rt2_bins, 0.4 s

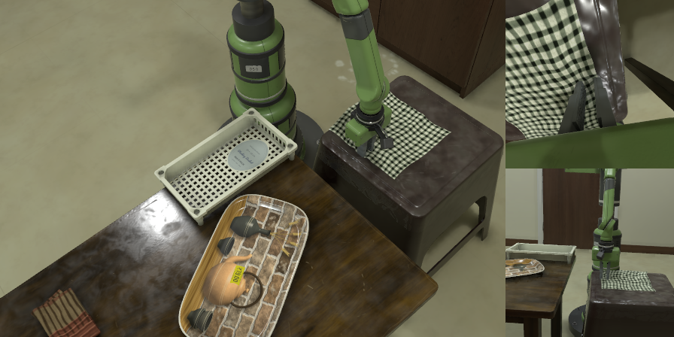R 433 -3 470, 0 0 -100, 0 -100 0, 16. Camera 1000 -684 1648, -50 30 -81, 62 78 -9

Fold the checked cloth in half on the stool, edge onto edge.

0 128 134 126 128 128 128 249
